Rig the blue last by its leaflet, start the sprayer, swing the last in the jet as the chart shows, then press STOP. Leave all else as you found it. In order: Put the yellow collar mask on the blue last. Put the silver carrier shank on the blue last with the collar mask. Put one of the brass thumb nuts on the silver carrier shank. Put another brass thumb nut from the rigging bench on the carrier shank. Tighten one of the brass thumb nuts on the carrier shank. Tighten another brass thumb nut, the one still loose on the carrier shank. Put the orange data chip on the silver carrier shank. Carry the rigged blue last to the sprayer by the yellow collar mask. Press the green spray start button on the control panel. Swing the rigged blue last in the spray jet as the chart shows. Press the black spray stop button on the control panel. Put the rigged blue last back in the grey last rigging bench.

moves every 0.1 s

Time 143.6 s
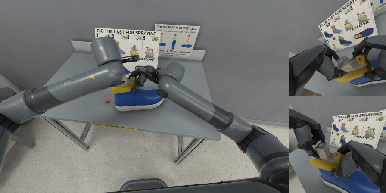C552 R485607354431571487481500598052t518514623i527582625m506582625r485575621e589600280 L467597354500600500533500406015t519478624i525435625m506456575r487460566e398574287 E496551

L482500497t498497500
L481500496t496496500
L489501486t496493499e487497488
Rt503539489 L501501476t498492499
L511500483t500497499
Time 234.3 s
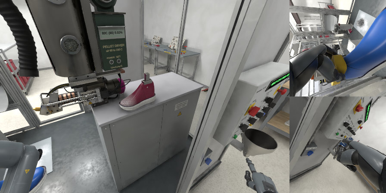C533 R619657313517594530547466581000t534582588i533643596m506534571r488529569e614595194 L352615295444562445570499429051t517489624i526421625m506421625r485421621e419624230 E518532

R533504535498502502500m500503496r500503496e506504535 L481474517496518503500i500523495r498506499
R533505535497502502500m500503497r500503497 L481475517496518503500i500523495r498506499
R533505536497502502500m500503497r500503497 L481474517497518503500i500523495r498505499
R533505536497502501500m500503497r500503497 L481474516497518503500i500523495r498505499
R526503527498501501500m500502498r500503497 L481474515496518503500i500523495r498505499e479484495
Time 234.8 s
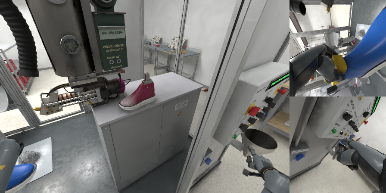C533 R637660332515596524551472581000t534582588i533643596m506539565r487533563e616596214 L340603305426555462543496410051t517489624i526421625m506421625r485421621e408618229 E518532

R513501512r500503497 L481474515496518503500i500523495r498505500e478482495
Rr500503497 L481474515496518503500i500523495r498505500
L481474515496518503500i500523495r498505500
L481475516497518504500i500523495r498506499
L483477520497518504500i500523495r498506499
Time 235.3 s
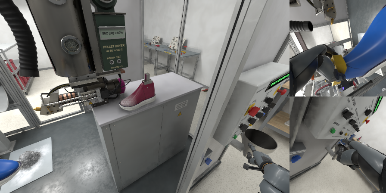C533 R640660336515596523552473581000t534582588i533643596m506540565r487537559e616597218 L328592316414549485511489401051t517489624i526421625m506421625r485421621e398608229 E518532

L484479523496518503500i500523495r498506499
L484480525496518503500i500523495r498505499
L485481526496518503500i500523495r498505499
L486483527496518504500i500523495r498505499
L487484529496518504500t500458489i500523495r498505500
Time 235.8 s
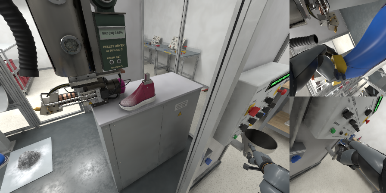C533 R640660336515596523552473581000t534582588i533643596m506540565r487537559e616597218 L319584331411544511479481404051t517489624i526421625m506421625r485421621e387597232 E518532

L487486531497518503500i500523495r498505500
L488487534497518503500i500523495r498505500
L489489536496518503500i500523495r498506499
L490490537496518503500i500524495r498506499
L490490537496518503500t499459489i500524495r498506499
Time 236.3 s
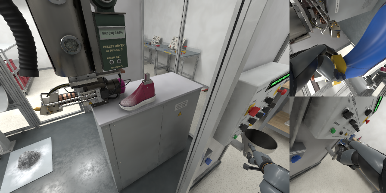C533 R640660336515596523552473581000t534582588i533643596m506540565r487537559e616597218 L311581351417542536450472418051t518489624i526421625m506421625r485421621e379583244 E518532

L490489536496518504500i500524495r498506499
L490488537497519504500i500524495r498506499
L492489533497517503500t503458488i498525494
L494489525498513502500
L496490520498510502500
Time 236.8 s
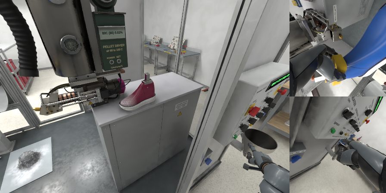C533 R640660335515596523552473581000t534582588i533643596m506540565r487537559e617597217 L305579371429541557430464439051t519489624i526421625m506421625r485422621e378567265 E518532

L497491518498509502500
Re500500500 L498489510499506502500e510474532
L500489501e504485511
hold
hold
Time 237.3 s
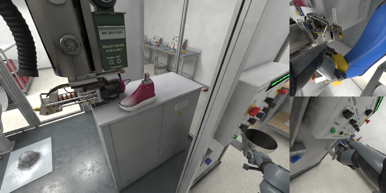C533 R640661335515596523552473581000t534582588i533643596m506540565r487537559e616597217 L303578377434541562425461446051t521488624i527420625m506421625r485423621e381559277 E518532

hold
hold
L504494499
hold
R503500498
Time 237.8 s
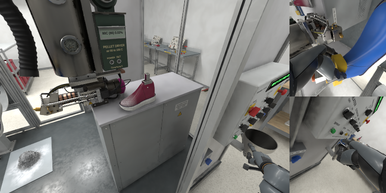C533 R640661335515596523552473581000t534582588i533643596m506540565r487537559e616597217 L303578377434541562425462446051t521488624i527420625m506421625r485423621e382559277 E518532

R504501497
hold
hold
hold
R494501507 L500496492500502501500
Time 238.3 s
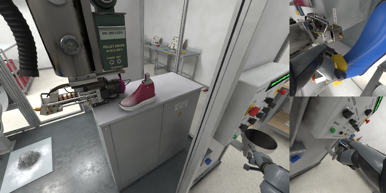C533 R640661335515596523552473581000t534582588i533643596m506540565r487537559e616597217 L303578377434541562425462446051t521488624i527420625m506421625r485423621e382559277 E518532

R485501515 L497497487499503501500
R482500518 L498497489
R485500516501501500500 L500495494500501501500
R490500514e496504514
R494501511 L504493498
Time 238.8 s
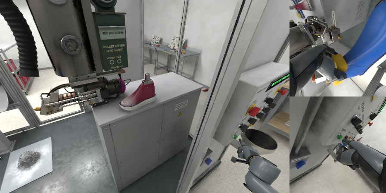C533 R632661344515596523552472581000t534582588i533643596m506540565r487537559e613600225 L301579374436542564424461449051t522488624i527420625m506421625r485423621e382558277 E518532

R497500508
R498501505
R498500505
R497499506
R497500505
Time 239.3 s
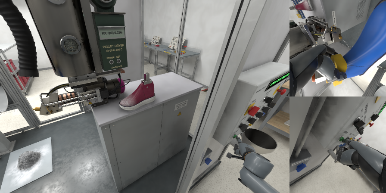C533 R630661348515596524554472580000t534582588i533642597m506540565r487537559e611601230 L301578374436541564424461448051t522488624i527420625m506421625r485423621e381558277 E518532

R497500502i500502498 L501496499
R502500495i500503497 L501495498
R507500486i500504496 L501495498
R513500477i500503496
R517499473i500501498 L503494497500500501500
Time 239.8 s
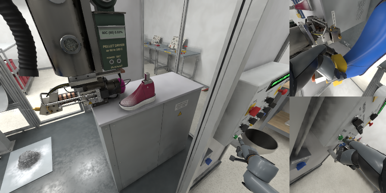C533 R633661343515596524553472580000t534582588i534645594m506540565r487537559e613600224 L301579373436542564424461449051t522488624i527420625m506421625r485423621e382558277 E518532

R513500480 L505493498
R507501491
R504501497i500503496 L505494500
R503501499
hold
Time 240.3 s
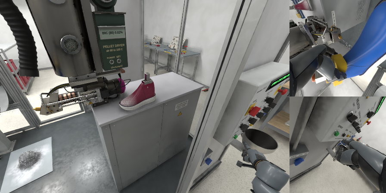C533 R635661339515596523552472581000t534582588i533644596m506540565r487537559e615599220 L301579374435542564424461449051t522488624i527420625m506421625r485423621e381558277 E518532

Ri500501498
hold
R502500498 L503492495
Ri500502497 L503491495
R501500499i500503496 L503491496
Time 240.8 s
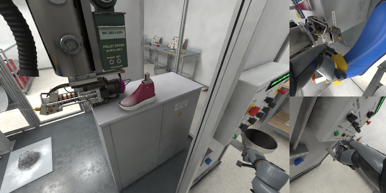C533 R635661339515596524552472581000t534582588i533642597m506540565r487537559e615599220 L301578373435541564424461449051t522488624i527420625m506421625r485423621e381558276 E518532

L503492496
hold
hold
hold
R508500502
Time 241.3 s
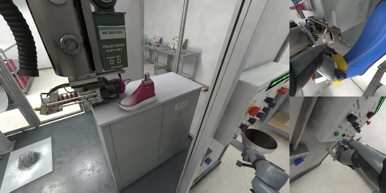C533 R635660339515596524552472581000t534582588i533644596m506540565r487537559e615599220 L301578373436541564424461449051t522488624i527420625m506421625r485423621e381558276 E518532

R514500506
R516501507500501500500
R515501507
R515500507500501500500
R516499507i500501498
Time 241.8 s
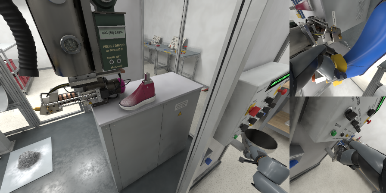C533 R642660343516596523553472580000t534582588i533644595m506540565r487537559e614598225 L301578373435541564424461449051t522488624i527420625m506421625r485423621e381558276 E518532

R516500507
R515500508500501500500
R515501507
R516500507501501500500i500503496e499496513
R516500507501501501500
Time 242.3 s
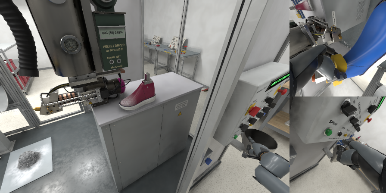C533 R649661348516596523554472579000t534582588i533643597m506540565r487537559e614597232 L301578373435542564424461449051t522488624i527420625m506421625r485423621e381558276 E518532

R516500507500501501500
R515501507500501500500
R514500507
R509500503500501500500 L503494498
R505499500i500501498 L502494498500499501500
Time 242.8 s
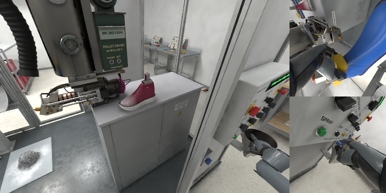C533 R655661352516596522556473578000t534582588i533644595m506540565r487537559e612596238 L301578373435542564424461449051t522488624i527420625m506421625r485423621e381558276 E518532

L499492496503493501500
L495490494505486500500
L493490492507483499500
Ri500503496 L492489493508483499500
L491489494507483499500e497502487
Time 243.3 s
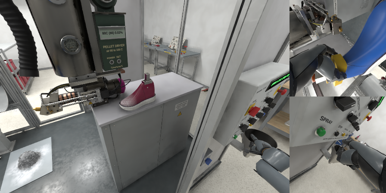C533 R656661352516596522556473578000t534582588i533643597m506540565r487537559e612596239 L297576371423538551437468429051t522488624i527420625m506421625r485423621e378563268 E518532

L491488495507482500500e497498489
L492488495508482500500e498500490
L493488494508483500500
Ri500501498 L492487493508483500500
L492486493508483500500t498459488r501506499
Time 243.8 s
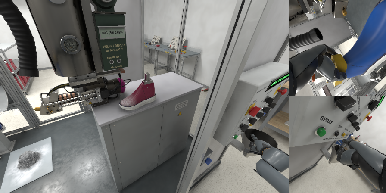C533 R655661352516596522556473578000t534582588i533644596m506540565r487537559e612596239 L290573368411535528464480409051t522488624i527420625m506421625r485423621e377563264 E518532

L492487493508483499500
Ri500503497 L492488493507483499500
L492488493507483500500
Ri500502497 L492488492507483500500
Ri500498502 L493489491508483500500
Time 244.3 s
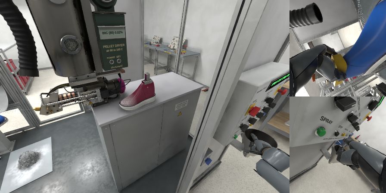C533 R656661352516596522556473578000t534582588i534645594m506540565r487537559e612596239 L284569365407536504494494400051t522488624i527420625m506421625r485423621e379565270 E518532

L494488491508483500500
L494489491507483499500
L495489491507483499500
L497490491507482500500
L497491490507482500500
